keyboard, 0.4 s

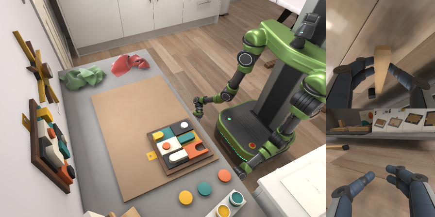R 225 1451 1075, -62 31 -72, -76 0 65, 22, tips 0 -20 145, 12 19 146, -12 19 146. L 361 1494 494, -39 92 -1, -50 -22 -84, 20, tips 0 20 145, 12 -18 146, -12 -17 145. Base. Camera 1542, -1 76 65, 100 1 0

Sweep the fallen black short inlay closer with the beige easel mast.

L> d3 r15 k1 j2 x15
